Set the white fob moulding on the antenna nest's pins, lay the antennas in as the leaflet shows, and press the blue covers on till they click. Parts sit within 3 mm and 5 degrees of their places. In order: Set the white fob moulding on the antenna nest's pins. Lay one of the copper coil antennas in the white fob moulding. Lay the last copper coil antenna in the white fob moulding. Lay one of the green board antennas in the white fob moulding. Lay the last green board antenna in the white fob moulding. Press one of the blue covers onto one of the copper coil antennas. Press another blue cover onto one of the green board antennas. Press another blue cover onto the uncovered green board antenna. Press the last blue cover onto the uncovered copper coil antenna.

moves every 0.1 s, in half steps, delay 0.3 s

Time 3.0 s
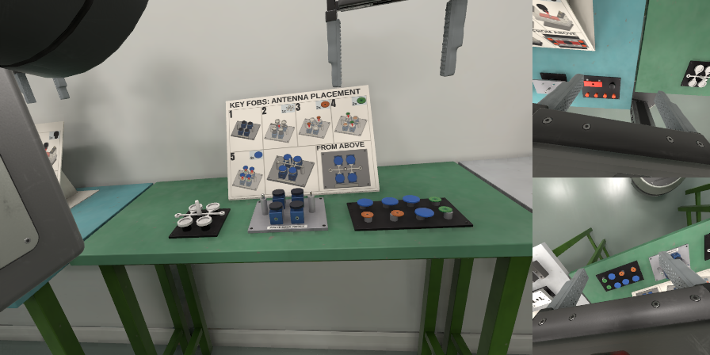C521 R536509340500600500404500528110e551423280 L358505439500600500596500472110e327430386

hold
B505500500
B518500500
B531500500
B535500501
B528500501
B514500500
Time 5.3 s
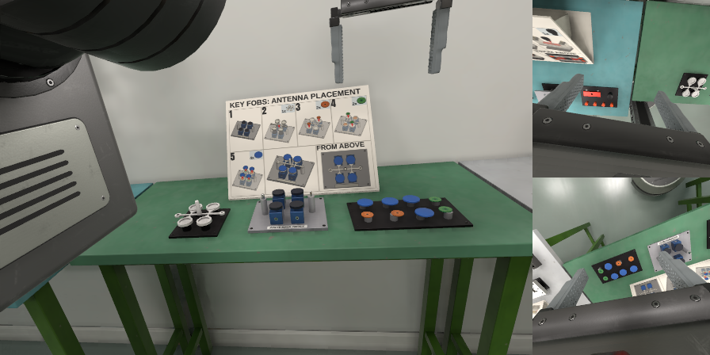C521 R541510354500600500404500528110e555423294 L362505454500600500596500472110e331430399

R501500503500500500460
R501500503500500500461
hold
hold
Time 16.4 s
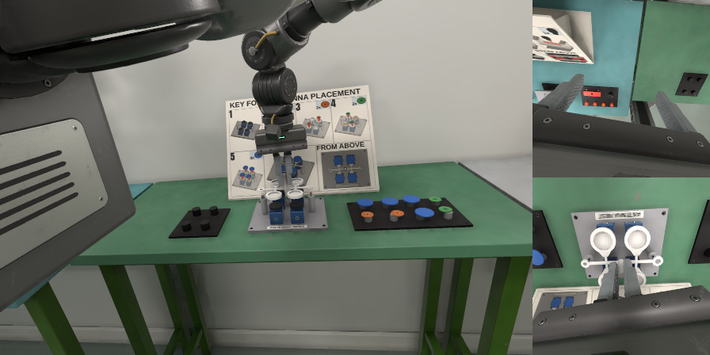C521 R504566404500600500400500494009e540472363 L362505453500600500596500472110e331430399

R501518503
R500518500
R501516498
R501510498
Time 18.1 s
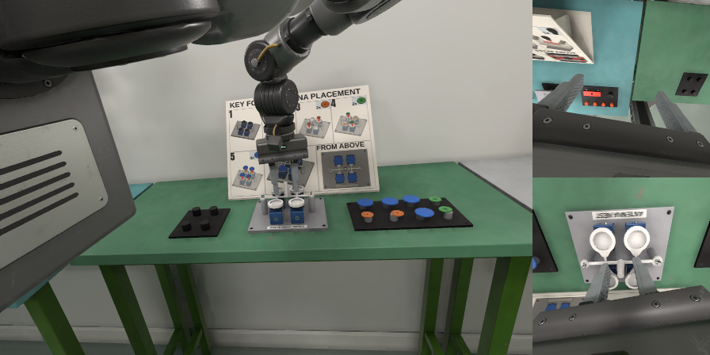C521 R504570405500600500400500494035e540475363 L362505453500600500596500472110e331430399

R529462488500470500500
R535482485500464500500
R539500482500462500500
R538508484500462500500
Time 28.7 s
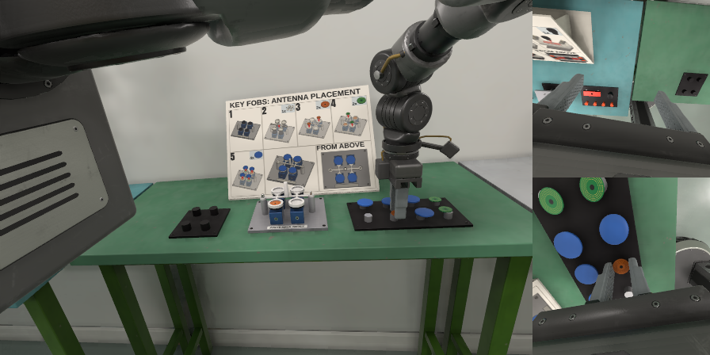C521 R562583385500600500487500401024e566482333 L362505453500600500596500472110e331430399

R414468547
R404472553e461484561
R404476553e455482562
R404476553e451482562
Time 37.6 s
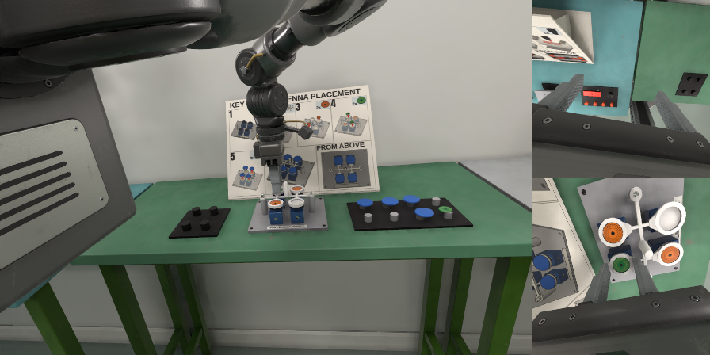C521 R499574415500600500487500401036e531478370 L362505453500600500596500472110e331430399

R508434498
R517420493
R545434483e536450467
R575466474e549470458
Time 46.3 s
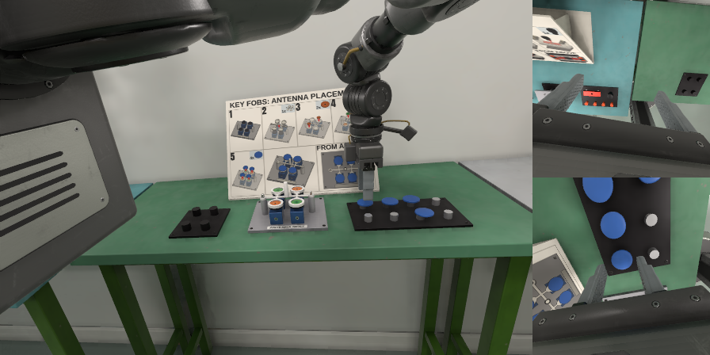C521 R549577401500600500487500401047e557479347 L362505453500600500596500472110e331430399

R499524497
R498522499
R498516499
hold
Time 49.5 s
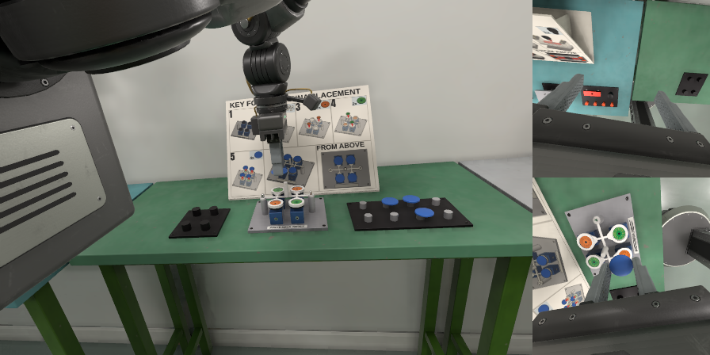C521 R498559397500600500487500401034e540467362 L361505453500600500596500472110e331430399

R501526498
hold
hold
hold
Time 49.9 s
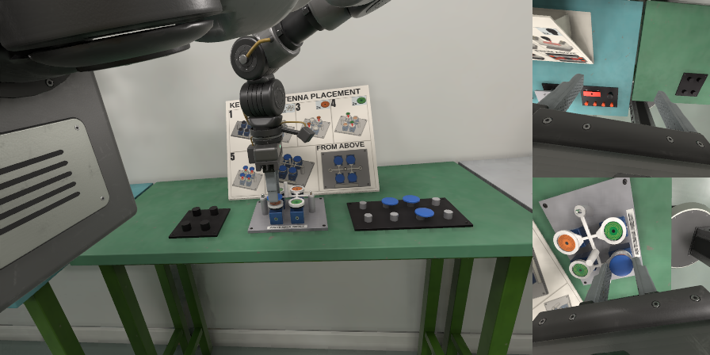C521 R497571397500600500487500401034e540474364 L362505454500600500596500472110e331430399

hold
hold
R500502500
R500506500
R500510500
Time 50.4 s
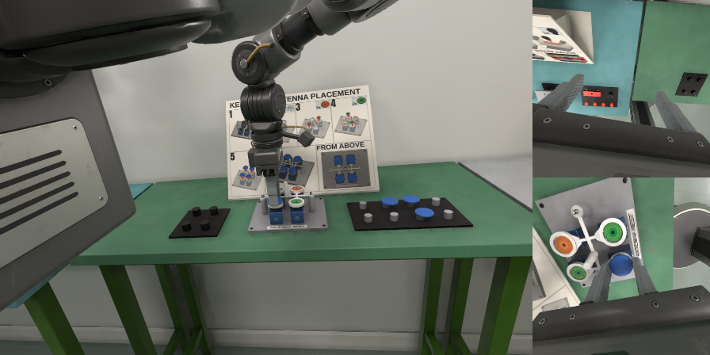C521 R497573397500600500487500401034e540475364 L362505453500600500596500472110e331430399

R500510500
R500510500
R500512500
hold
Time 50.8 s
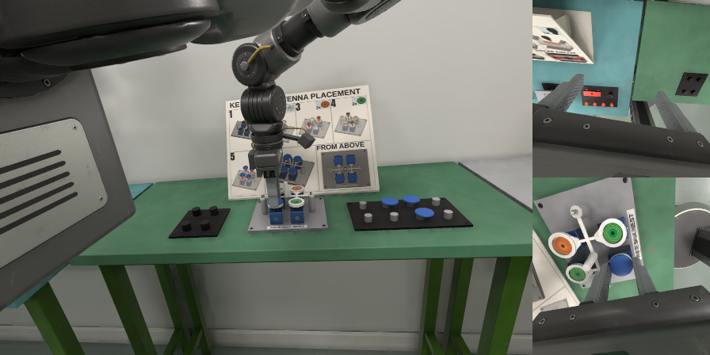C521 R497574397500600500487500401034e540476364 L362505453500600500596500472110e331430399

hold
R500506500
R501502498
R501500498
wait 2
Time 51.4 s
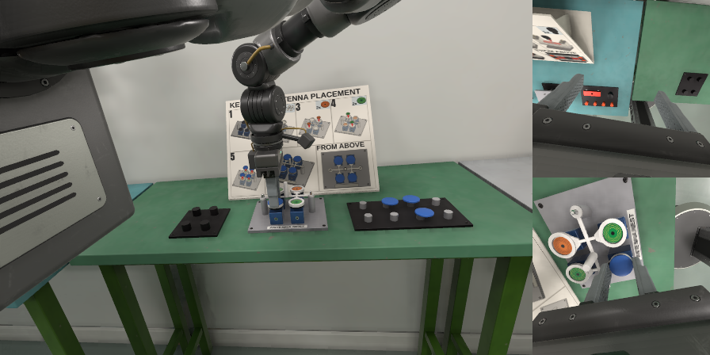C521 R497574397500600500487500401034e540476364 L362505453500600500596500472110e331430399

R500500500500500500514
R500500500500500500513
hold
hold
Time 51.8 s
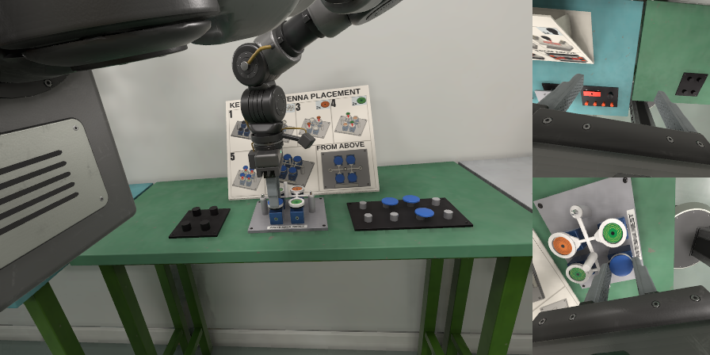C521 R497574397500600500487500401034e540476364 L362505453500600500596500472110e331430399

R500498500
R500482500
R500462500
R504436500e504450488
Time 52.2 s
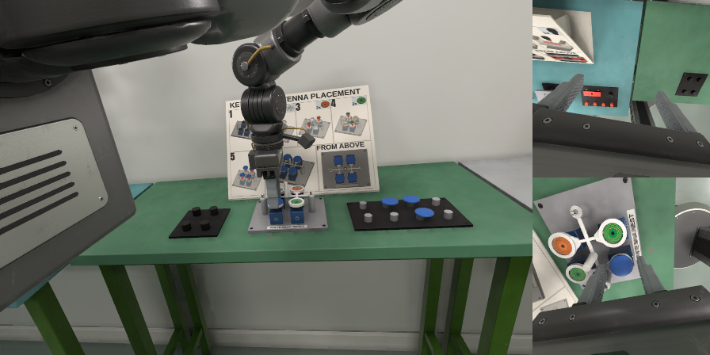C521 R497574397500600500487500401047e540476364 L362505453500600500596500472110e331430399

R516424500e508440481
R546438499
R574468501
R594500502
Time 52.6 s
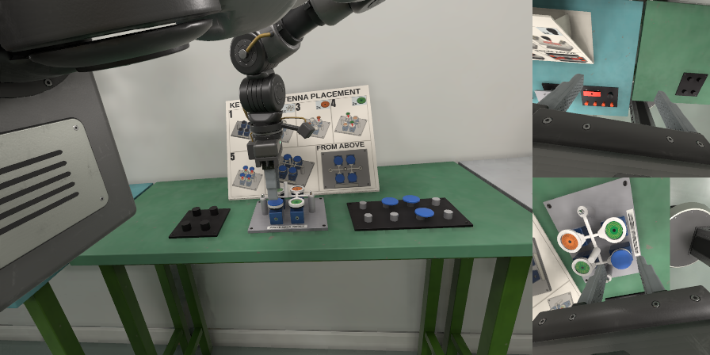C521 R497566397500600500487500401047e541470363 L362505454500600500596500472110e331430399

R599520505
R597528504
R596528503
R596528503e526514473
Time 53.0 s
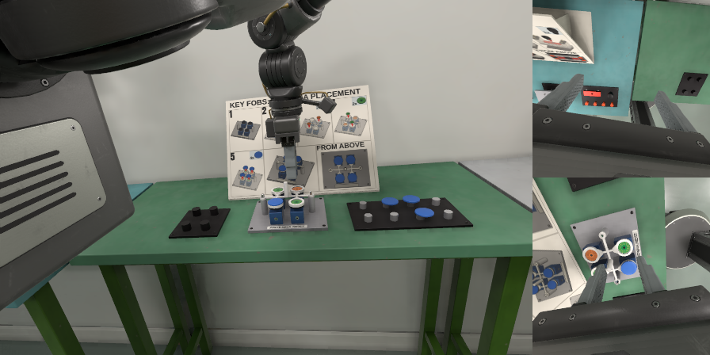C521 R511558397500600500487500401047e548465355 L362505453500600500596500472110e331430399

R597530502
R597528504
R597530504
R596530503
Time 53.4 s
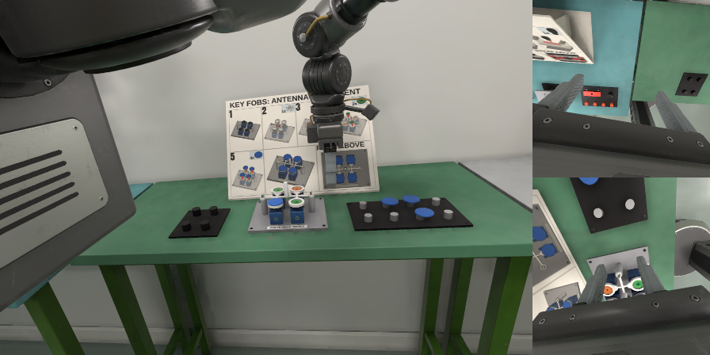C521 R532564398499600500487500401047e555469348 L362505453500600500596500472110e331430399

R587532503e512536490
R569532503
R547532500
R522520501
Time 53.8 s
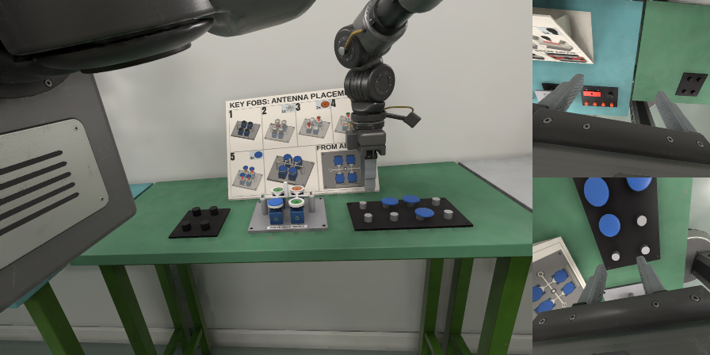C521 R552571398499600500487500401047e559473344 L362505453500600500596500472110e331430399

hold
hold
hold
R500500500
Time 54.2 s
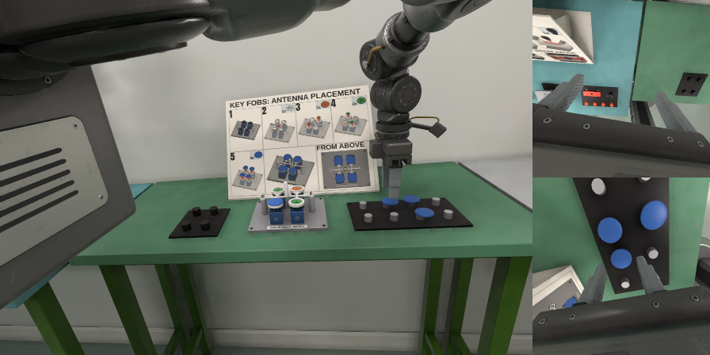C521 R563577399499600500487500401047e559479344 L362505453500600500596500472110e331430399

hold
hold
R499500502
R499500502
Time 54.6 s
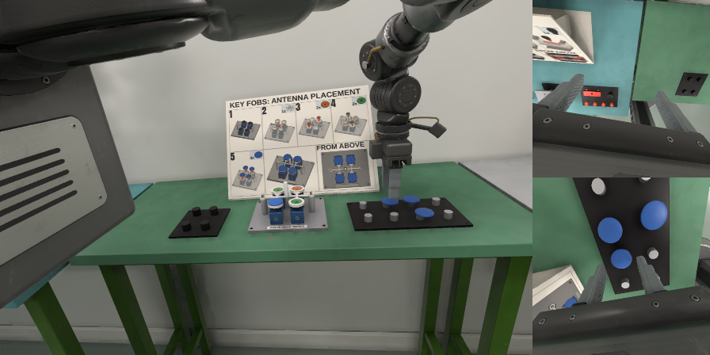C521 R563577399500600500487500401047e560479344 L362505453500600500596500472110e331430399

hold
hold
R501510498
R501520498
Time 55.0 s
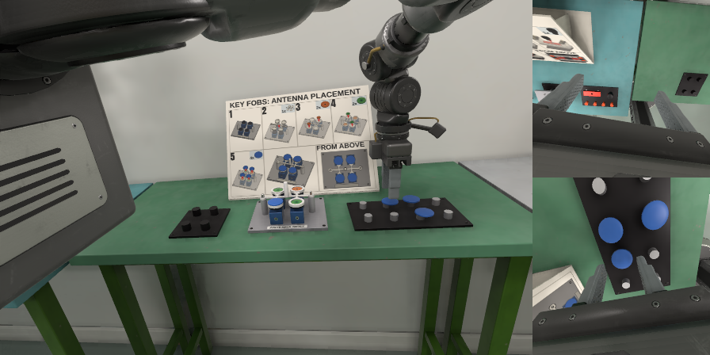C521 R563577399500600500487500401047e559479344 L362505453500600500596500472110e331430399

R501526498
R501524498
R500514500
hold
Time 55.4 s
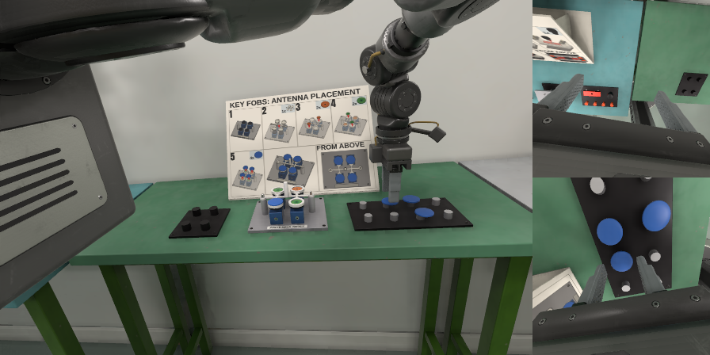C521 R563580399500600500487500401047e559481344 L362505453500600500596500472110e331430399

hold
hold
hold
R500500500500500500477
hold
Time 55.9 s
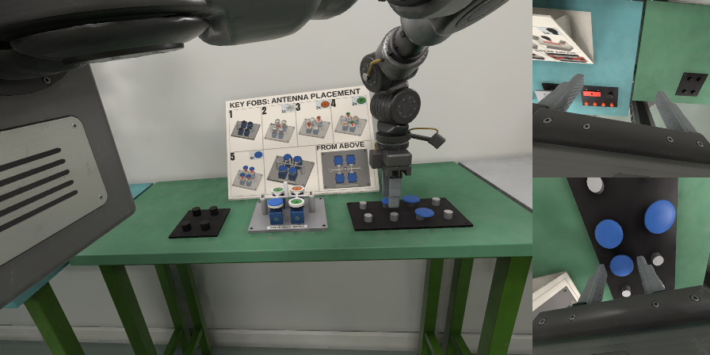C521 R563582399500600500487500401047e559483345 L362505453500600500596500472110e331430399

hold
hold
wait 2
R500498500
R495484502
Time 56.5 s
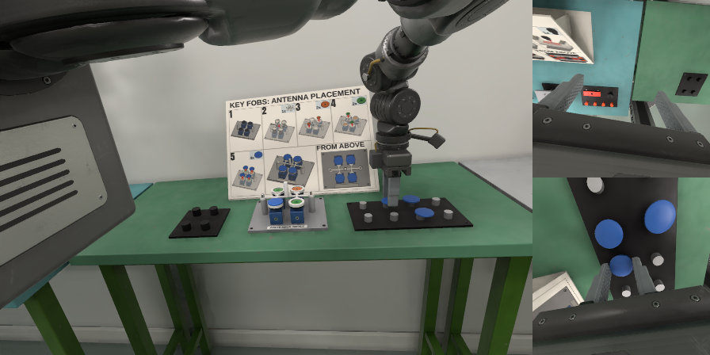C521 R563582399500600500487500401034e559483345 L362505453500600500596500472110e331430399

R485468503
R460456508
R433454514
R417456519
R411460523e472470531
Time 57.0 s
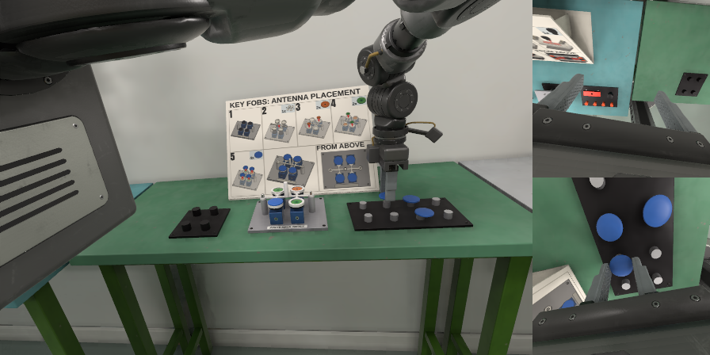C521 R561578399500600500487500401034e559481344 L362505453500600500596500472110e331430399

R408460524
R406460523
R407460521
R407460521
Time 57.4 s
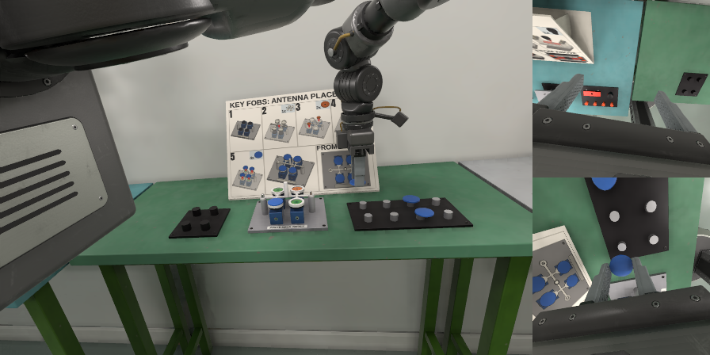C521 R543569404500600500487500401034e556475348 L362505453500600500596500472110e331430399

R410460520
R409462522e447464540
R406466523e440456541
R409476522
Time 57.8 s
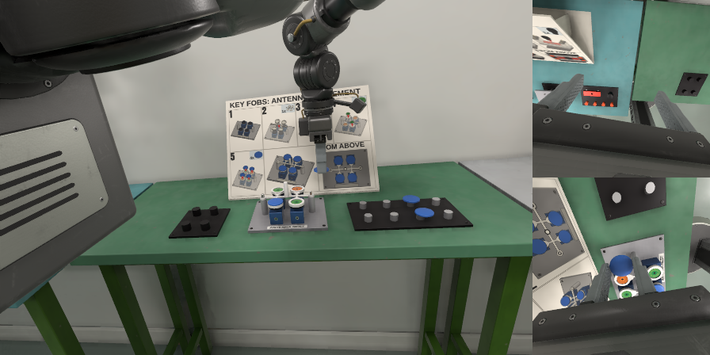C521 R524560409500600500487500401034e549470355 L362505453500600500596500472110e331430399

R424514519
R443554513
R474576507
R494576503
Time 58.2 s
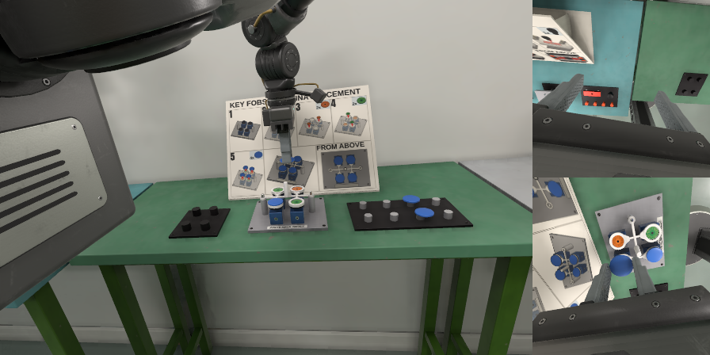C521 R503556414500600500487500401034e534465366 L361505453500600500596500472110e331430399

R500558500
R501536498
R500514500
hold
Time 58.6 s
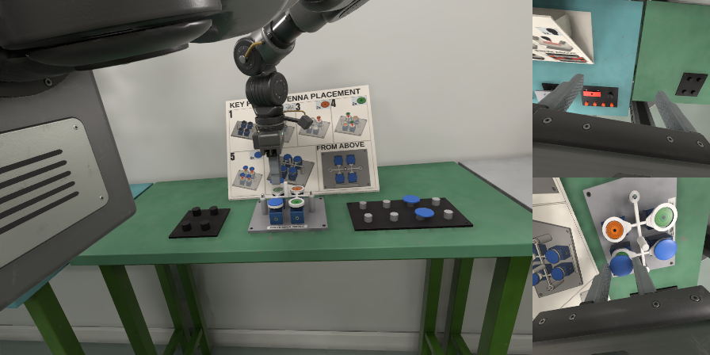C521 R499571415500600500487500401034e531475370 L362505454500600500596500472110e331430399

hold
hold
hold
hold
hold
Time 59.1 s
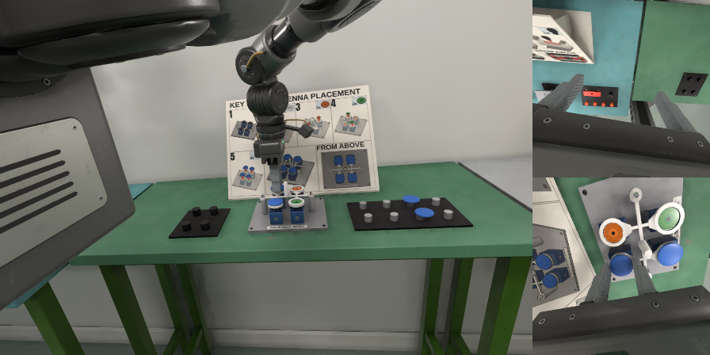C521 R499573415500600500487500401034e531477370 L362505453500600500596500472110e331430399

R499498497
hold
R500498500
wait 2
R500504500
R500506500
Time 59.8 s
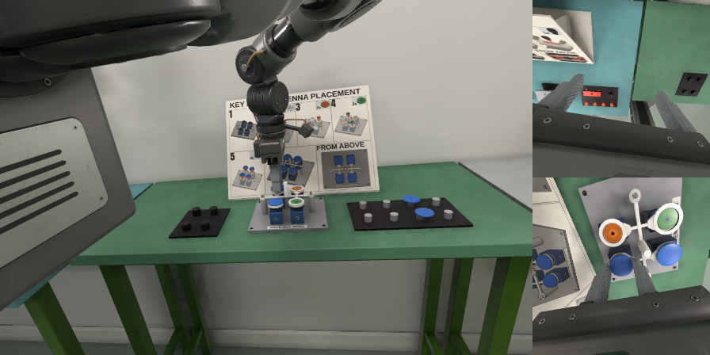C521 R499572414500600500487500401034e532476370 L362505453500600500596500472110e331430399

R500508500
R500508500
R500510500
R500510500
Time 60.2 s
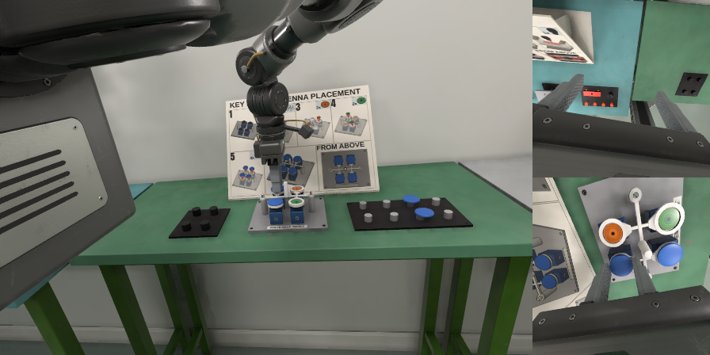C521 R499573415500600500487500401034e531477370 L362505453500600500596500472110e331430399

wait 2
R500504500
R500500500
R500498500
hold
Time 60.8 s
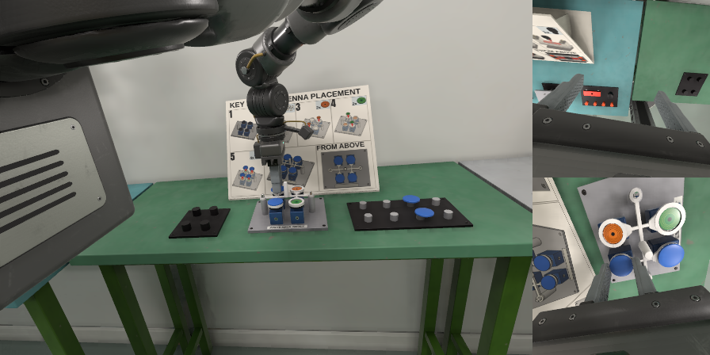C521 R499574415500600500487500401034e531477370 L362505453500600500596500472110e331430399

hold
R500498500500500500514
R500500500500500500513
hold
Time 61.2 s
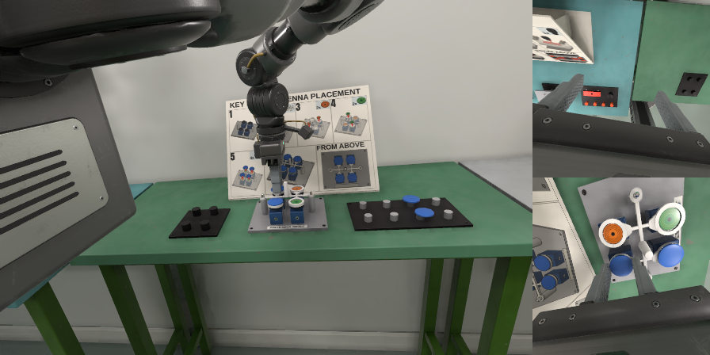C521 R499574415500600500487500401034e531477370 L362505453500600500596500472110e331430399

hold
R501496498
R501482498e498480499
R500462500
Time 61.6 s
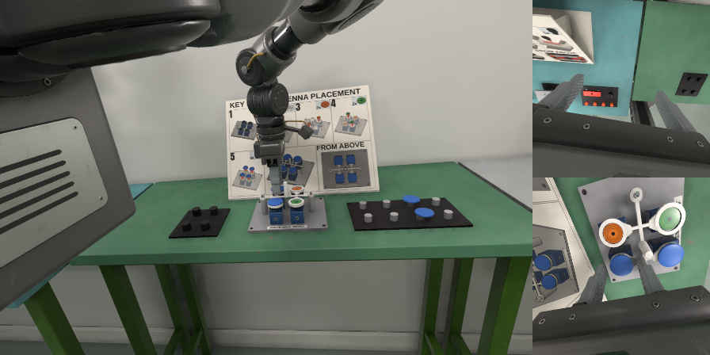C521 R499573415500600500487500401047e531477370 L362505453500600500596500472110e331430399

R505436498
R516422495
R544436489
R574466485
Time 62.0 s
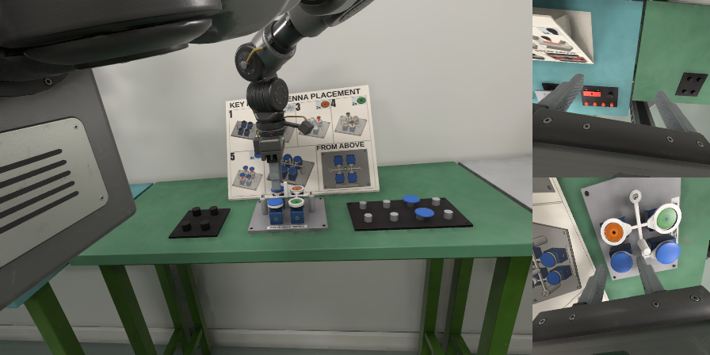C521 R499570415500600500487500401047e531474370 L362505453500600500596500472110e331430399

R592496481
R596516481
R597526479e545508463
R597526479
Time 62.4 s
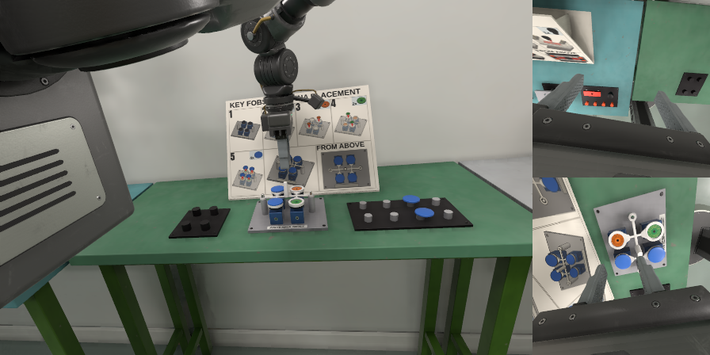C521 R508557413500600500487500401047e538466364 L361505453500600500596500472110e331430399

R596524481
R595526478
R594524480
R596524481
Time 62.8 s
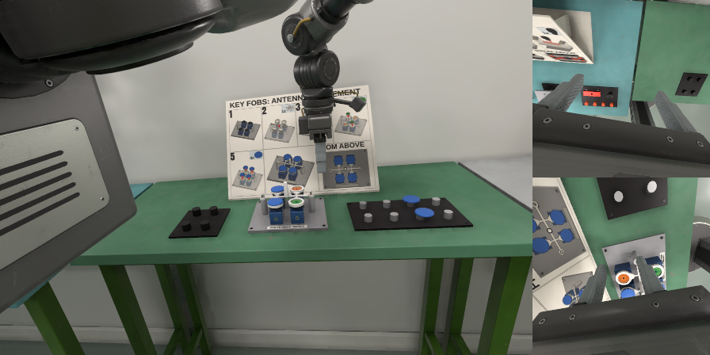C521 R529561409500600500487500401047e548467355 L362505453500600500596500472110e331430399

R596526481
R595526478e525532475
R594526480e520530479
R590528480e511532488
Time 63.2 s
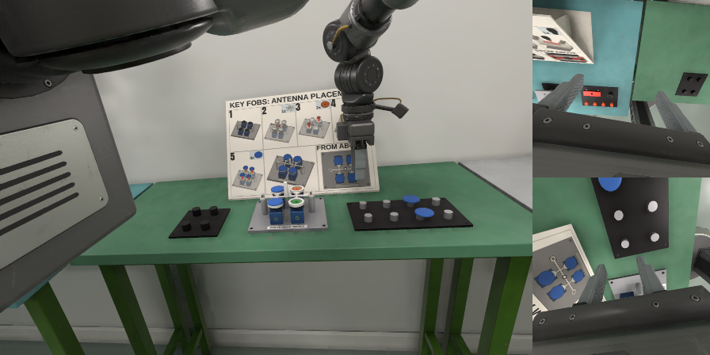C521 R549567404499600500487500401047e555471348 L362505453500600500596500472110e331430399

R569530485e508530493
R546530490e505528498
R522520496
hold
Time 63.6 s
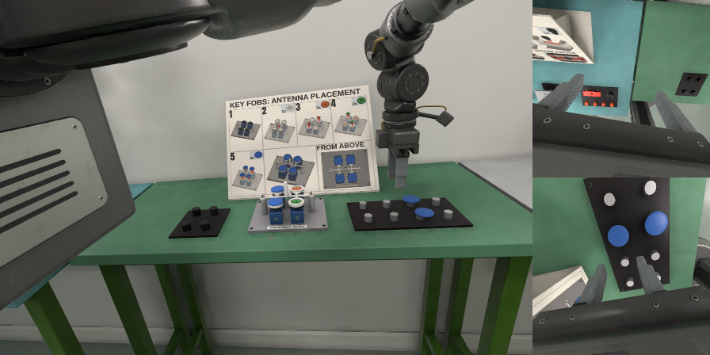C521 R569572400499600500487500401047e559478344 L362505453500600500596500472110e331430399

hold
hold
R500510500
R500520500
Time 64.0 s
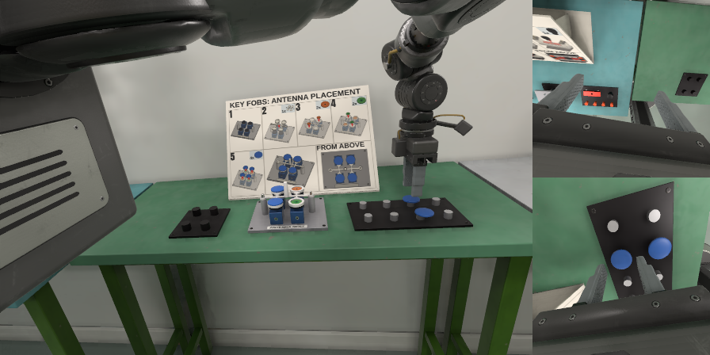C521 R575577399499600500487500401047e559482344 L362505453500600500596500472110e331430399

R500526500
R500524500
hold
R500504500
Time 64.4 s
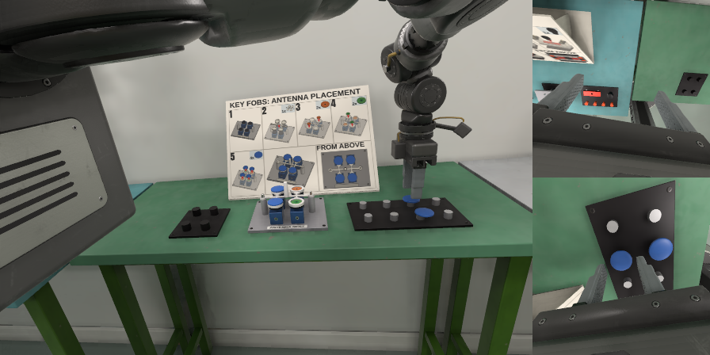C521 R575579398500600500487500401047e559483345 L362505453500600500596500472110e331430399

hold
hold
R500500500500500500477
hold
hold
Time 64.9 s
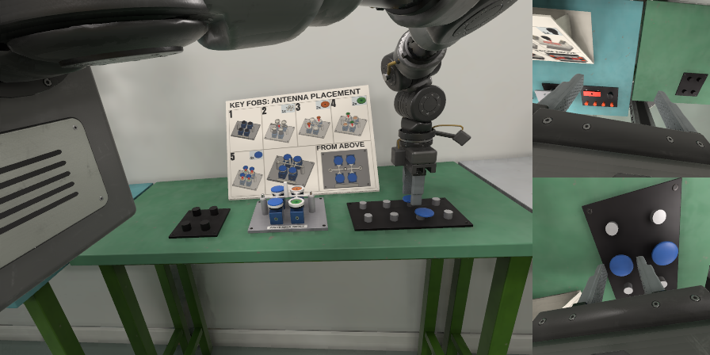C521 R575582399500600500487500401047e559485345 L362505453500600500596500472110e331430399

hold
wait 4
R498496499
R491482500
R478470499
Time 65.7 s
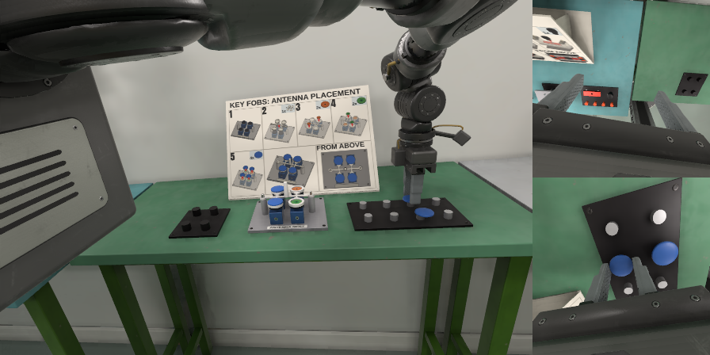C521 R575582399500600500487500401034e559485345 L362505453500600500596500472110e331430399

R449466498
R420472494
R404478494
R397484493
